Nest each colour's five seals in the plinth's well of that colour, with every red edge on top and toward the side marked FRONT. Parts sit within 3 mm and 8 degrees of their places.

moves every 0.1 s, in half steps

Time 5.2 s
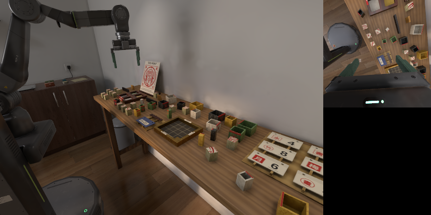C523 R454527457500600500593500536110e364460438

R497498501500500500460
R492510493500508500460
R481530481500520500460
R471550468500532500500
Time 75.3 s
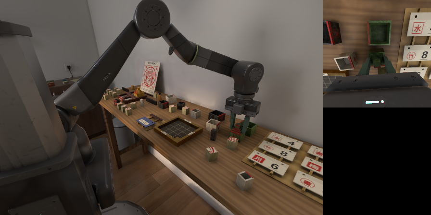C523 R575587387500600500569500428038e494484384

hold
R497508501
R497500501500500500519
R497496501
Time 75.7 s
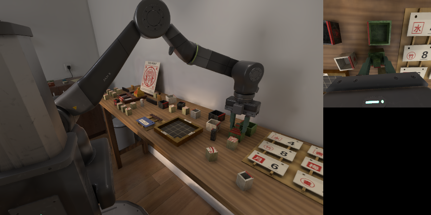C523 R575587387500600500569500428038e494484384

hold
hold
hold
hold
R497500501
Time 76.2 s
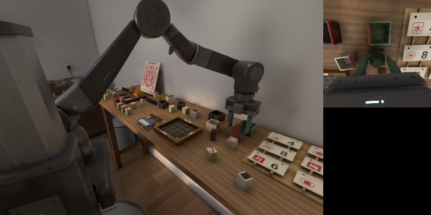C523 R575587387500600500569500428057e493483384

R496504501
R496510501500500500460
R497508501500500500460
R497502501500500500460
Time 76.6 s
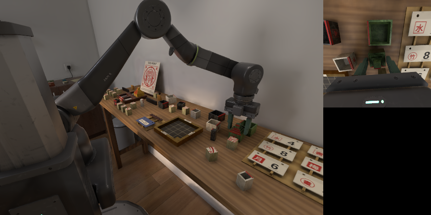C523 R575588387500600500569500428048e494484384

R497498501500500500460
R497498501500500500490
R497498501500500500490
R497498501500500500490
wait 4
R498466499
R500436500500502500500
R507420505498520499500
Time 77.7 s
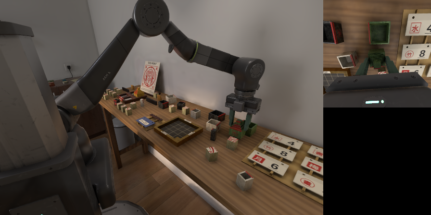C523 R575582387500600500569500427048e492482383

R513426507498540499500
R520452509500554500500
R523480508500562500500
R524496509500566500500
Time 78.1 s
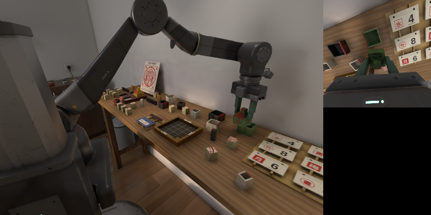C523 R580572388499600500536500407048e492482384

R524498511501566498500
R522498510501566498500
R522498510500564500500
R524496511500564500500
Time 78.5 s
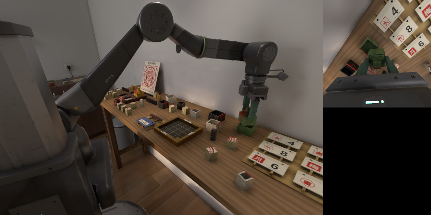C523 R585572390499600500487500401048e496487385

R524496511501566498500
R523496508501566498500
R523498508500564500500
R518498509500554500500
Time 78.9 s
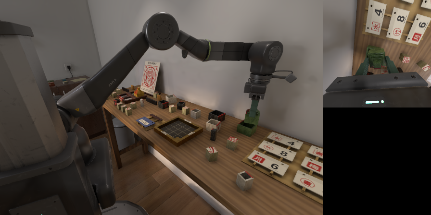C523 R590572392500600500446500416048e500493386

R514498507500542500500
R509496505500530500500
R503498503500518500500
R499496502498508499500
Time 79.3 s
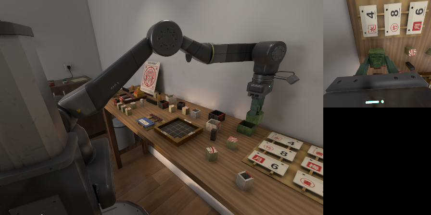C523 R594572393500600500424500435048e502497387

hold
hold
hold
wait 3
R486510514
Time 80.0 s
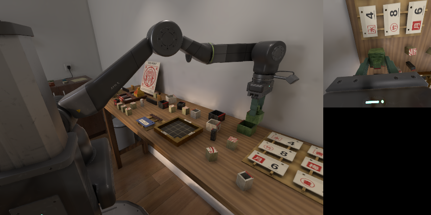C523 R594572393500600500423499436048e502497387

R475524527500502500500
R479524524
R490520509
R497520503
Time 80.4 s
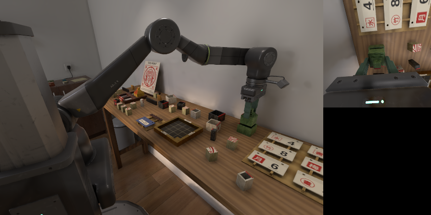C523 R591577397500600500423499437048e501496389

R497522501
R497528501
R496538501
R496540501
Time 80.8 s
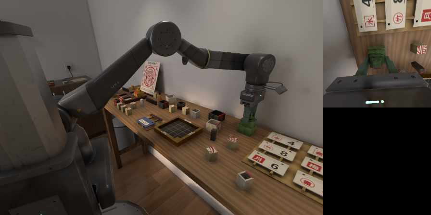C523 R591583397500600500423500437048e502498389

R497532501
R497526501
R496522501
hold
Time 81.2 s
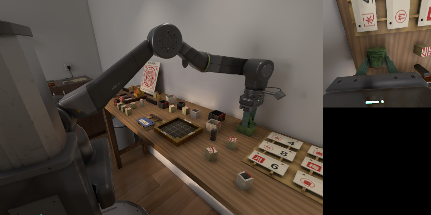C523 R591587397500600500423500437048e503499390

hold
R496508501
R496498501500500500519
R496496501
hold
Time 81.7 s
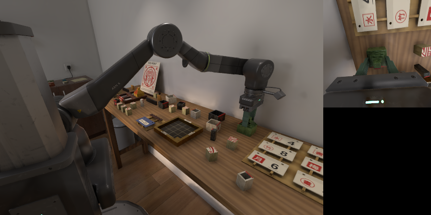C523 R591587397500600500423500437048e502499389

hold
hold
hold
R497502501
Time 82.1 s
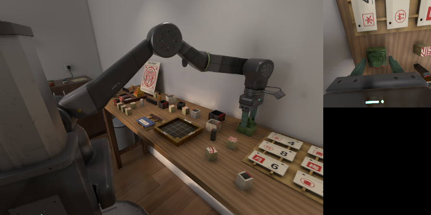C523 R590586397500600500423500437067e502498389

R497514501
R498526499
R498520499
hold
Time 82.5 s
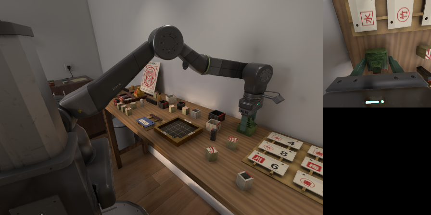C523 R590591397500600500423500437067e503500390

hold
R497498501500498500460
R497498501500498500460
R497498501500500500460
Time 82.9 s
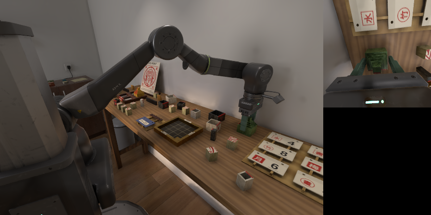C523 R590591397500600500423500436064e503500390

hold
R498498499500500500460
R498498499500500500490
R498498499500500500490
R497498501500500500490
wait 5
R497466501
R494434506
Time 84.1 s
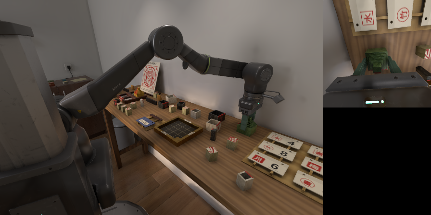C523 R590589397499600500423499436058e503499389

R470416525501494498500
R441424551500486500500
R419444571500480500500
R410472580500478500500
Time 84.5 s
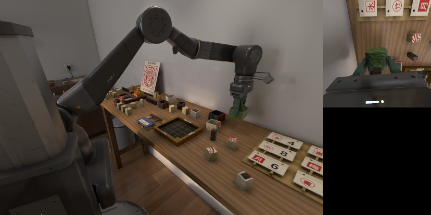C523 R580574407500600500429500429058e492485393

R405486583500476500500
R405490583500476500500
R405490583500476500500
R405488583500476500500
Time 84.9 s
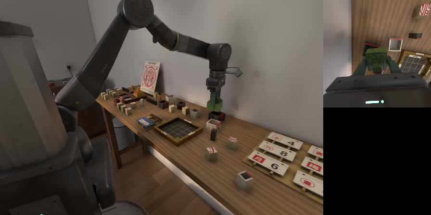C523 R562572423500600500441500419058e478474400

R406488583500476500500
R406488585499476502500
R408488586499476502500
R410488587502478501500
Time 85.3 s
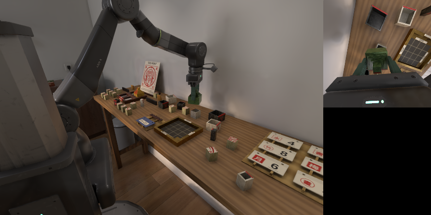C523 R539570444500600499459499409058e466468407

R410486587502478501500
R411486587500476500500
R413486588500476500500
R413484588500478500500
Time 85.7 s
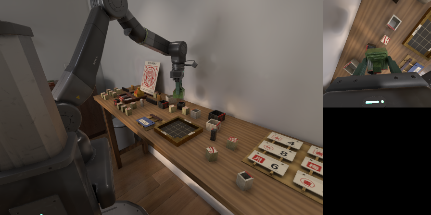C523 R520568464500600499476499403058e455466414

R413484590500478500500
R413488590502476501500
R411490587502476501500
R412492585500476500500
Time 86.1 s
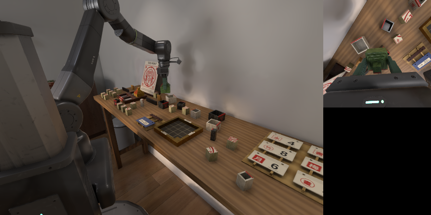C523 R500566484500600500494500400058e445466421

R411494587500474500500
R410496585502474501500
R410498585502474501500
R410498585502472501500
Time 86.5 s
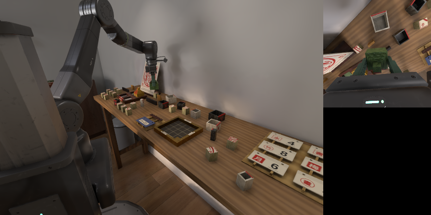C523 R481566503500600500513500401058e436470431

R408502584500472500500
R409504582500472500500
R409506582502472501500
R409506582502470501500
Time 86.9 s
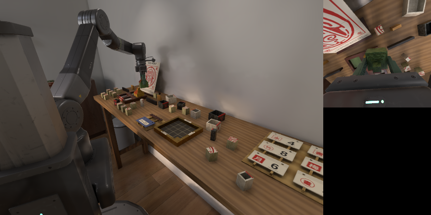C523 R461568522500600500535500406058e427478441

R407510581502470501500
R411514576500472500500
R432522560500478500500
R454532541502486501500
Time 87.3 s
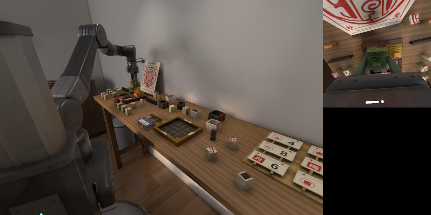C523 R443572539500600499553499415058e419490452

R478530520502494501500
R492522504
R499510496
R499500496
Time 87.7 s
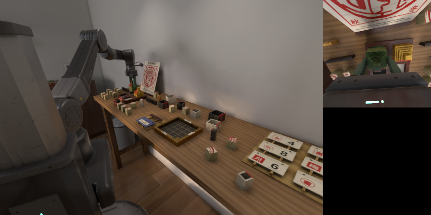C523 R440578542500600500555500417058e417494455

hold
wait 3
R500494494
hold
R501494496
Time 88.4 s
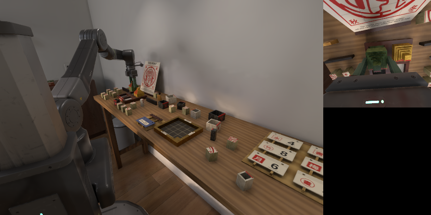C523 R440578541500600500555500417058e418493455

hold
hold
hold
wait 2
R499506496
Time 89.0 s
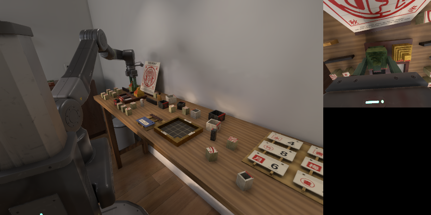C523 R440578541500600500555500417058e418493455

R499520496500498500500
R499522497
R499518497
R499516497
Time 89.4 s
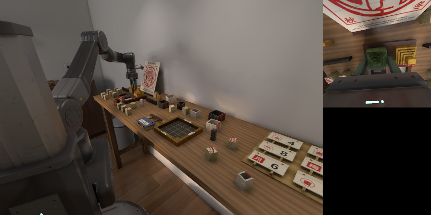C523 R440584541500600500556500417058e418495456

R499518497
R498520495
R498522495
R497526497
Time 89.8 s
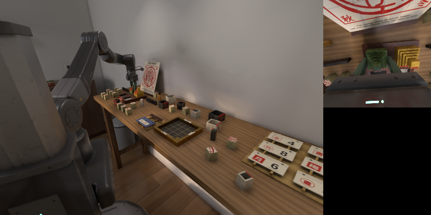C523 R440586541500600501556500417058e418496456

R499528497
hold
R499520496
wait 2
R499526496
R499530497
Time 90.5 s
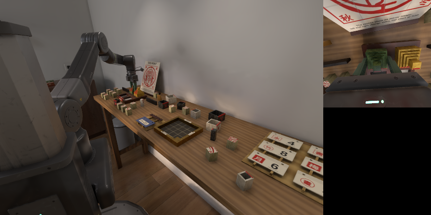C523 R440587541500600501556500417058e418497457

R499532497
hold
hold
hold
R499510496
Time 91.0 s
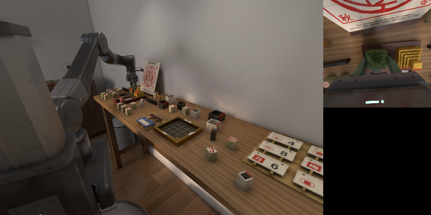C523 R440588541500600501556500417058e418497457

R499500496499500502510
R499496496499500502509
hold
hold
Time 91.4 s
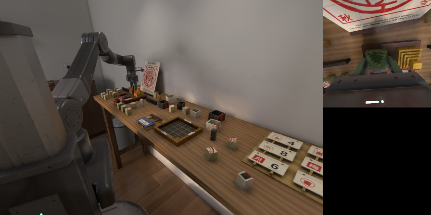C523 R440588541500600500556500417067e418496457

hold
hold
hold
hold
R499466497
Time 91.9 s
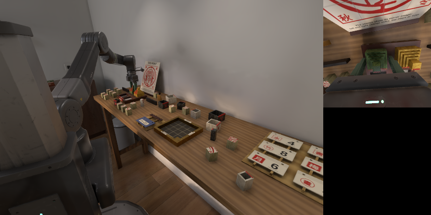C523 R440587541499600500556500417067e418496457

R499436496500502500500
R511420481501510498500
R525428460500520500500
R546456431500534500500
